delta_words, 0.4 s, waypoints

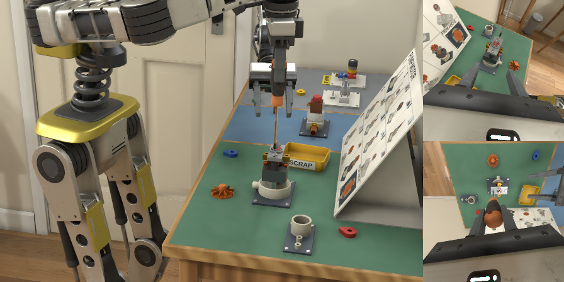R 142 456 1329, 1 100 0, 0 0 100, 32. L 150 598 1469, -1 61 -79, -100 -1 0, 60. Base. Camera 753, 0 42 91, 100 -1 0

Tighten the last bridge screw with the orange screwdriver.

R right 1 down 11 ccw 1 close 10 L right 0 B500500500
